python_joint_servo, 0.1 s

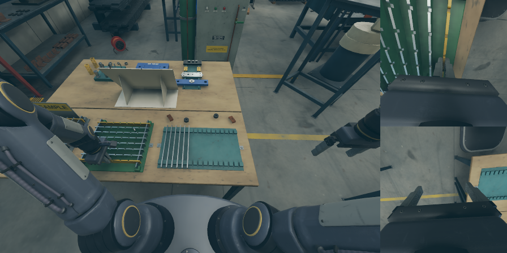R joints 21 -1 -19 98 -17 70 -36, 294 -488 259, 0 0 -100, 0 100 0, 110. L joints 12 24 -29 117 -9 29 60, 331 409 53, 0 0 -100, -100 0 0, 5. Torso joints 522. Base. Camera 46 2 723, 60 2 -80, 3 -100 0
right.servo_j([0.371, -0.017, -0.323, 1.712, -0.289, 1.230, -0.628])
right.gripper.move(0.110)
left.servo_j([0.208, 0.424, -0.499, 2.042, -0.153, 0.509, 1.046])
left.gripper.move(0.005)
torso.move(0.522)
base.move(0.000, 0.000, 0.000)

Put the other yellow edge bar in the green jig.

left.servo_j([0.233, 0.457, -0.484, 2.042, -0.136, 0.476, 1.030])
left.gripper.move(0.000)
